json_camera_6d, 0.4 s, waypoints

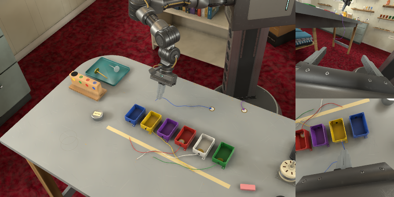R 54 -11 1545, -19 89 41, -83 -36 42, 0. L 782 50 1662, -98 9 20, 8 -72 69, 110. Camera 2062, -8 -67 -73
{"right": {"position": [0.054, -0.011, 1.545], "rotation": [-0.525, 0.259, -0.811, -0.830, -0.364, 0.421], "gripper": 0.000}, "left": {"position": [0.782, 0.050, 1.662], "rotation": [-0.206, -0.690, -0.694, 0.076, -0.718, 0.692], "gripper": 0.110}}

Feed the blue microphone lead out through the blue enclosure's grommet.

{"right": {"position": [-0.034, 0.021, 1.523], "rotation": [-0.533, 0.223, -0.816, -0.814, -0.399, 0.423], "gripper": 0.000}, "left": {"position": [0.782, 0.050, 1.661], "rotation": [-0.206, -0.690, -0.694, 0.076, -0.718, 0.692], "gripper": 0.110}}
